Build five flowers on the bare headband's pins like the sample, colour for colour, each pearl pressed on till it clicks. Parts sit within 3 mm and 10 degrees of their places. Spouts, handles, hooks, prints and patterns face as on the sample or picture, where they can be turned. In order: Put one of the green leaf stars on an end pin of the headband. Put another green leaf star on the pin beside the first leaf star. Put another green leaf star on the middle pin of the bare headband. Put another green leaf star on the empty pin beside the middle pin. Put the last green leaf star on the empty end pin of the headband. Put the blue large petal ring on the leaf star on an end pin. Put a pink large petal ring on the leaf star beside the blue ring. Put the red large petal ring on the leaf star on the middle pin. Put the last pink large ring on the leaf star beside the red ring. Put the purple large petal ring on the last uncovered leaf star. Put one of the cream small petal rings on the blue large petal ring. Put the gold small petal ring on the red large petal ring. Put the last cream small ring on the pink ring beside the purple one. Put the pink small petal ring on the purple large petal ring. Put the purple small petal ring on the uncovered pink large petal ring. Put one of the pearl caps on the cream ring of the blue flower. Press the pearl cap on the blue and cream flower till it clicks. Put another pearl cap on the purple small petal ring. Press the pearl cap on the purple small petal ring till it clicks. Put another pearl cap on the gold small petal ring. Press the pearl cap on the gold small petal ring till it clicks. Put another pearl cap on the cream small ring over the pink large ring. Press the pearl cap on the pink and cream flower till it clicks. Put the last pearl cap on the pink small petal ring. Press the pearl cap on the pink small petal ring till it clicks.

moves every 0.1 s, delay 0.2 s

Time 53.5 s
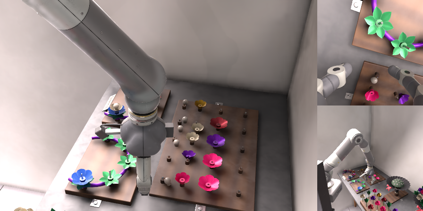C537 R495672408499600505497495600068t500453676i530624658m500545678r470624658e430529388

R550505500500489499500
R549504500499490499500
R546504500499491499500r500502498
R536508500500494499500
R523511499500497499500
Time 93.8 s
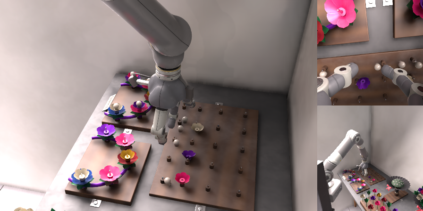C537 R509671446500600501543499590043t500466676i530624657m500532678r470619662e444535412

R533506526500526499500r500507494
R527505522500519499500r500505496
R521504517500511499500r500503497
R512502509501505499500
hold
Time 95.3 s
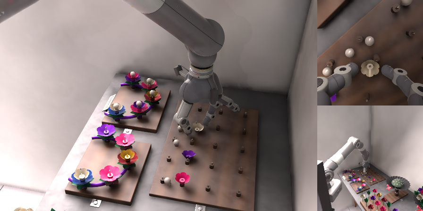C537 R530681462501600501582498557043t500466676i530624657m500532678r470625657e458553428

hold
hold
Rt500505500m500495500
R500501500
Rt500505500m500495500
Rt500505500m500495500
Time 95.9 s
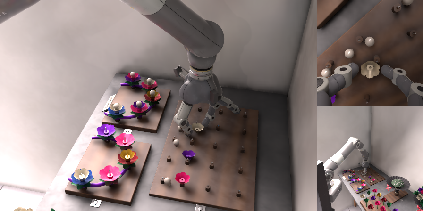C537 R530682462501600501582498557038t500468676i530624657m500529678r470625657e458553428

Rt500505500m500495500
R500498500t500502499m500497499
R500493500t500504498i500498502m500493497r500495504
R497486499t500505498i500493506m500490496r500493506
R487483495500499500500i500492507m500491497r500492506
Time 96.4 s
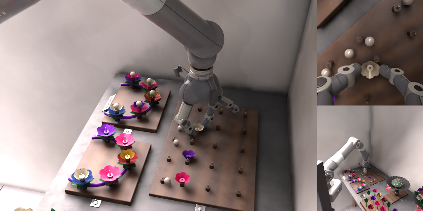C537 R530681462501600501582498557031t500472676i530624658m500526678r470624658e457552428

R475484490500497500500t500506499i500492507r500492506
R464487485500496500500i500492506r500492506e480471485
R457489481499495500500i500492506r500492505e477469483
R455490480499494500500i500493505r500492505e475470485
R454490481500494501500r500492505e473471487
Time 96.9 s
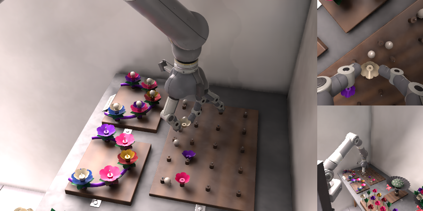C537 R517674457502600501580498561030t500472676i530613667m500525678r470612666e451542424

R454491481500495501500i500498501r500492505e472473488
R455491481500495501500r500492505
R456491481500495501500i500499500r500492504
R458491482500495501500t500506498i500497502
R466493486500496501500i500495503r500496502
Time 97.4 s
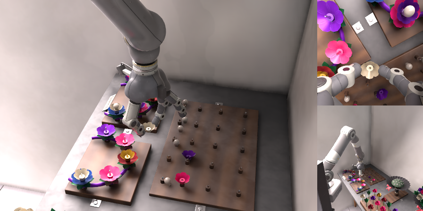C537 R492669447502600501573497569030t500472676i530607671m500525678r470600674e435526417

R476495490
R489498495
R497499498
hold
hold
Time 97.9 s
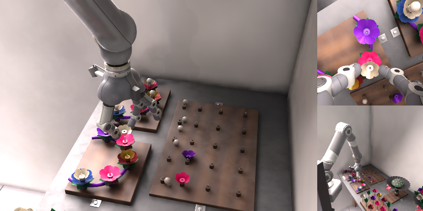C537 R478666441502600502569497572030t500472676i530602673m500525678r470595676e424518414

R500504500
R500508500
R501508501
R501506501
R500506500
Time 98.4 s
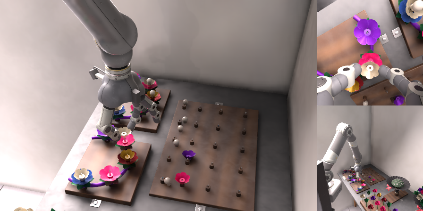C537 R478668441501600501570498572030t500472676i530602673m500525678r470595676e425519414

R499506500
hold
R500501500
hold
hold
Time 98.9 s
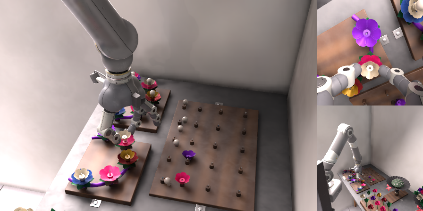C537 R478670442501600502570498572030t500472676i530602673m500525678r470595677e427520414

R500501500t500504499i500499500m500494499
R500503500t500501500m500498500
Rt500499500i500501500m500501500
Rt500498500m500502500
Rt500497500m500503500
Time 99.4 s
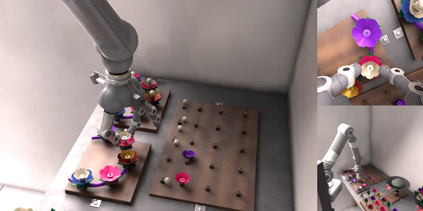C537 R478671442501600502570498572031t500472676i530601674m500526678r470595677e428521415

R500499500t500495500m500504500
R500494500t500489500i500507495m500512500r500514492
R501487499i500516489m500510500r500522487
R507481494i500515489r500523485
R514481488i500513490r500515489
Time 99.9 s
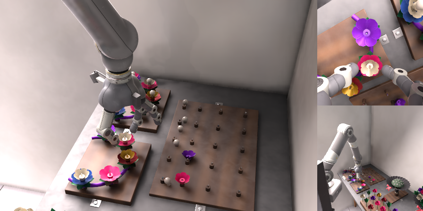C537 R479669442501600502569498572047t500464676i530606671m500535678r470602673e427520414

R525491481i500508493r500509493
R532503474i500508493r500505496
R537511470r500503498
R537513470
R536514471
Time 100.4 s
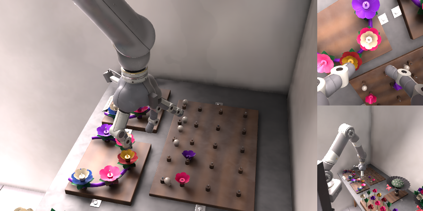C537 R490665432501600502569498572056t500459676i530622660m500539678r470624658e427521410

R536514472r500501499
R535514472e521523483
R532514474e519523484
R524515480
R514514488
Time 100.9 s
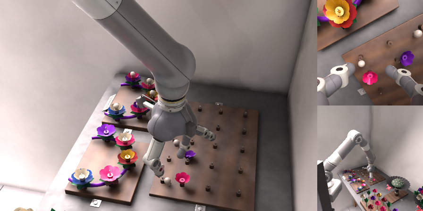C537 R510673416501600502570498572056t500459676i530623658m500539678r470625657e440533400

R506508495499499499500
hold
R500499501
hold
hold
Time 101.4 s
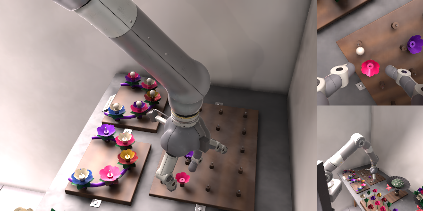C537 R516677411501600501569498572056t500459676i530623658m500539678r470625657e445539397

R500500500
R500502500t500509500m500491500
R500505500t500512500m500488500
R500505500t500512500m500488500
R500503500t500502499i500501499m500497499
Rt500505499i500499501m500493498r500496503
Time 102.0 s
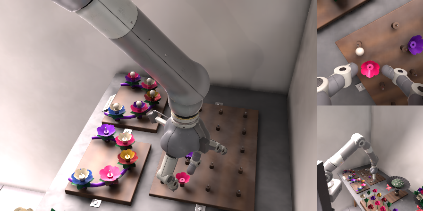C537 R516679411501600501569498572039t500467676i530623658m500530678r470625657e446540397

Rt500501500i500501498m500499500r500500499
Rt500504499i500501499m500495499r500499501
Rt500506499i500497503m500491498r500495504
R500496500i500494505r500492506
R500488500i500492507r500492506
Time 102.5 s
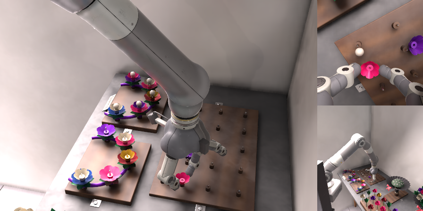C537 R516679411501600501569498572031t500471675i530621661m500526678r470623658e446540397

R495482504500503500500i500491506r500492506
R486479511500507500500i500493505r500492505
R478481517500511500500r500492505
R474487520500515501500i500501499r500492505
R473492521500517501500r500492504
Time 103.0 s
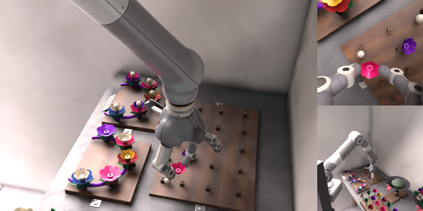C537 R512671414502600501574498567030t500472676i530607671m500525678r470610668e442535399

R472494522500517501500i500502499r500492504
R471494523500517500500r500493504
R471494522500517500500
R472495522500517501500r500495503
R472495522500517501500
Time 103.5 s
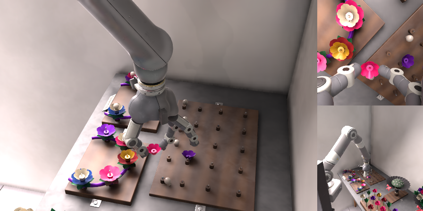C537 R497667426502600500592498540030t500472676i530606672m500525678r470599674e433525409

R472494522500517501500
R472494522500517500500
R471494522500517500500
R471494522501517501500
R472496522501517501500
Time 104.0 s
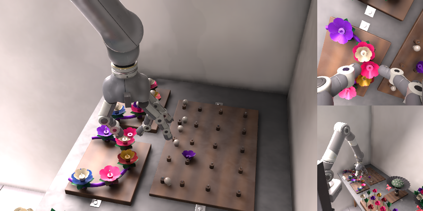C537 R481664438502600500600498508030t500472676i530606671m500525678r470595676e423517419

R472498522500517500500
R475502520500514500500e489496510
R481509515500509501500e500501507
R490511508500504501500e505503505
R497506503500502500500e503501502
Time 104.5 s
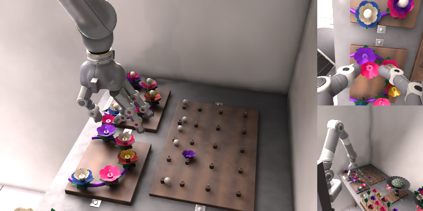C537 R467663450502600500598498479030t500472676i530606671m500525678r470595676e414513427

hold
hold
hold
R500504500
R500507500
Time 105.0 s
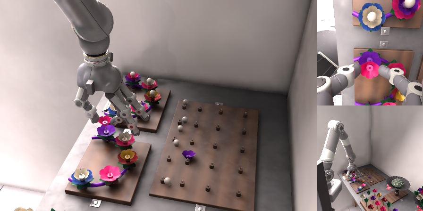C537 R465666451502600499597498476030t500472676i530606671m500525678r470595676e416514428

R500508500
R500507500
R500506500
R500505500
R500503500
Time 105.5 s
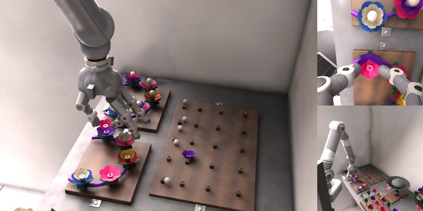C537 R465669451502600499597498476030t500472676i530606671m500525678r470595676e418515429

hold
hold
R500502500t500504499m500494499
R500504500t500501500i500501500m500498500
Rt500499500m500501500
Rt500498500m500502500
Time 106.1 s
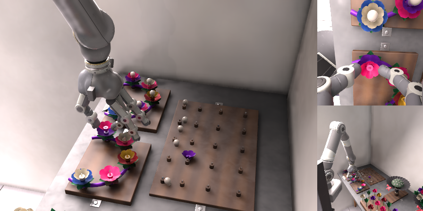C537 R465671451502600499597498476030t500472676i530606671m500525678r470595676e420516429

Rt500496500i500500501m500503500
R500499500t500495500i500500501m500504500
R500492500t500497500i500504497r500509496
R502485499500499500500t500498500i500511492m500503500r500516491
R511480497499495500500i500514489r500517490
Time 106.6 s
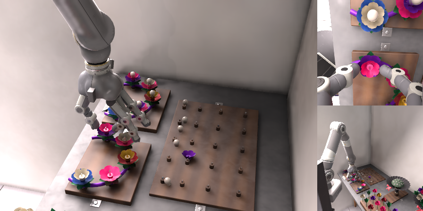C537 R465671451502600499597498476037t500468676i530606672m500529678r470595676e420516430

R523481494498491501500i500511491r500516489
R534491491497487502500i500509493m500501500r500514490
R540502489497484503500i500506495r500511492
R542508489496483503500
R541510489496482503500r500503498
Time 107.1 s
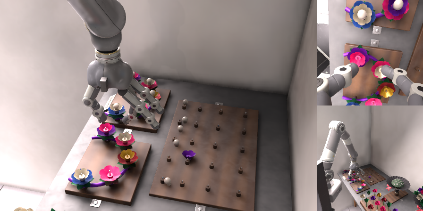C537 R474663449501600497599499489042t500466676i530621660m500532678r470618663e419515427

R541510490497482503500
R542510489497483502500
R541511488497483502500
R540510489497483503500
R541510490497483504500
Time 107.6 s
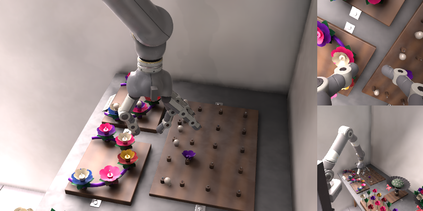C537 R497668442496599490597506522043t500466676i530624657m500532678r470624658e437527425

R540510490497483503500
R534509491498488502500
R525506493499493501500
R513503496
R504501499
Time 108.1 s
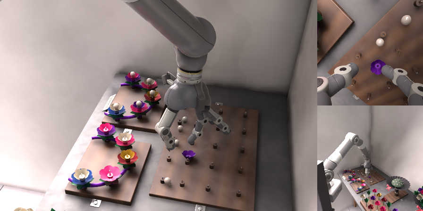C537 R518673436493598484586514549043t500466676i530624657m500532678r470624657e451542424

hold
hold
R499507500496499496500t500501500m500499500
R499514501493499492500t500504499i500498502m500494499r500498502
R499515503495499493500t500501500i500501500m500499500r500501500e500501512
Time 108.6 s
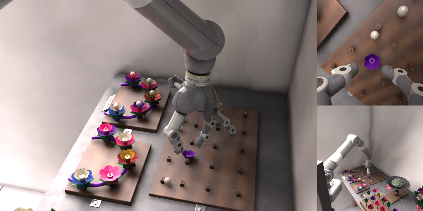C537 R522674435493598484585515551043t500466676i530624657m500532678r470624657e453545424

R499512501t500501500m500499500
R499509498499500499500m500501500
R500505500
R500502502
hold
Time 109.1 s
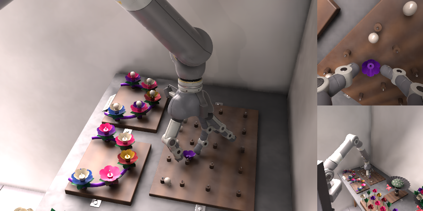C537 R521681435501597477585511551038t500468676i530624658m500529678r470624657e453545428

R500500499
hold
Rt500504500m500496500
Rt500505500m500495500
R500501500t500505500
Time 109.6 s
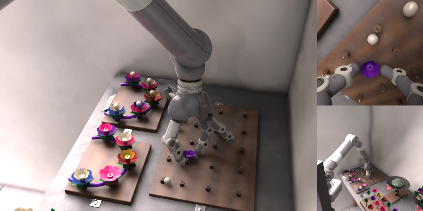C537 R521682435501597476585511551038t500468676i530624658m500530678r470624658e453546429

Rt500501500
Rt500503499i500498502m500494498r500498502
Rt500502499i500495504m500496499r500495504
Rt500503499i500495504m500495499r500495504
Ri500496503m500496499r500496503
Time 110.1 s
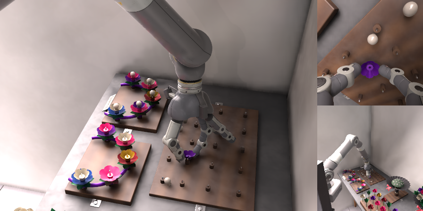C537 R521682435501597476585511551031t500471676i530623659m500526678r470623659e453546429

R500499500i500495504r500495504
R500493500i500494504r500494504
R498485499
R488479494502499500500i500497502r500496502
R477478488503497501500i500498501r500498502
R466482482505495502500
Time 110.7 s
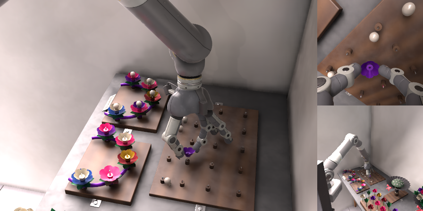C537 R521678435502597477585511552031t500471676i530612666m500526678r470612666e452544428

R458488479507493502500t500504499i500498502m500495499r500498501
R455492477507493501500i500497502m500494498
R454492477507494502500t500505499i500494503m500493498r500497502
R455492477507494502500i500495503m500492498r500493504
R455492476507493502500t500506499i500492504m500491498r500492505
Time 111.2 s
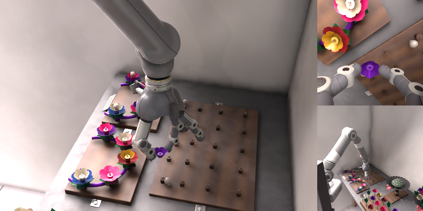C537 R500670425502599487578506562031t500472676i530609669m500526678r470609668e438528417

R456492477507493501500i500492504r500493504e467482473
R459493479506494501500i500492504r500493503e468485476
R467495483504496501500i500495503
R476496489503498501500r500495502
R488498494
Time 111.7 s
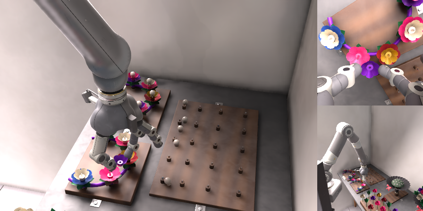C537 R476666413502600499570499571030t500472676i530598675m500525678r470598674e419517404

R497500498
Rt500504499i500501499m500494498r500501500
R500500500t500502499i500506497m500496499r500506497
Ri500509495r500509495
R500504499i500510495r500510495
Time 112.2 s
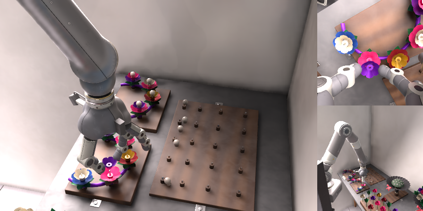C537 R471665411501600501569498572030t500472676i530596675m500526678r470597675e414515402

R501508499i500508496r500508496
R501509500
R500507500i500502498r500503498
R499506500
R500505500
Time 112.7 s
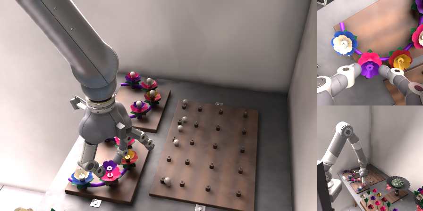C537 R471668411501600501569498572031t500472676i530609669m500526678r470608669e417516401

R500503500
hold
hold
R500500500
Ri500501500m500497499
R500502500t500501500m500499500
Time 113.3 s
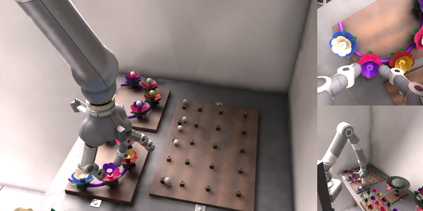C537 R471670411501600501569498572031t500472676i530609668m500526678r470610668e419517401

R500503500t500499500i500499500m500501500
R500503500t500497500m500502500
R500501500t500496500m500503500
Rt500495500m500504500
R500499500t500496500i500507496m500505500r500507495
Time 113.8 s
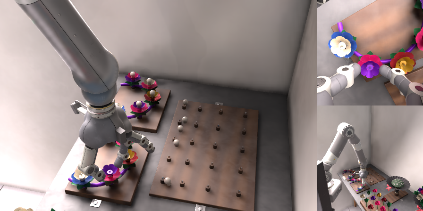C537 R471671411501600501569498572034t500470676i530608668m500528678r470610668e419518401

R500494500t500497500i500512492r500511492
R501489501i500512492r500511492
R505484501i500509493r500508494
R510482500499500501500
R514485500r500502498
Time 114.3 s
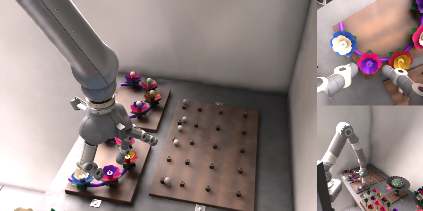C537 R472668411501600501569498572044t500465676i530621660m500533678r470621660e417516401

R515490501499500501500i500502499
R509496501
Rr500503497
hold
Ri500501499
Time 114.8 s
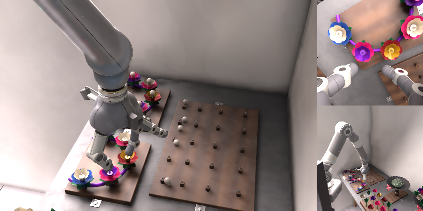C537 R478662411500600500569500572045t500465676i530624657m500533678r470622660e416516402

hold
Rt500491503i500502498m500508502
Rt500473506m500527505
Rt500454503m500539503
Rt500454498m500546497
Rt500466494m500533495
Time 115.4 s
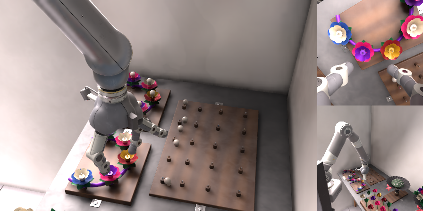C537 R477662411500600500569500572078t500449681i530623659m500551683r470622659e416516402

Rt500483495
Rt500491497m500506498
hold
Rt500502499i500502498m500496500r500503497
R502500500t500512500m500488500
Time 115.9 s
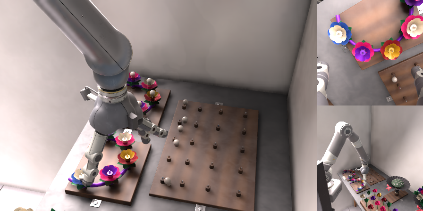C537 R477662411500600500569500572152t500408677i530623659m500590678r470622659e416516402

R504501500t500511499
R505503500t500509499m500490499r500503497
R506504500499499499500t500508499m500490499
R507504501499499497500t500507500m500489500
R508504502498499496500t500507500m500488500
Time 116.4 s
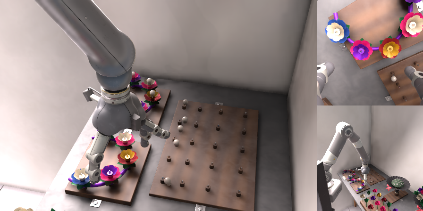C537 R479663411500600500569500572132t500421676i530622660m500575678r470621660e418516402

R508505501497499496500t500507499m500488500
R510506500497499496500t500507499m500488500
R510506500497498496500t500508499m500488500
R510505501497498496500t500508500m500488500
R510505501497499495500t500509500m500488495
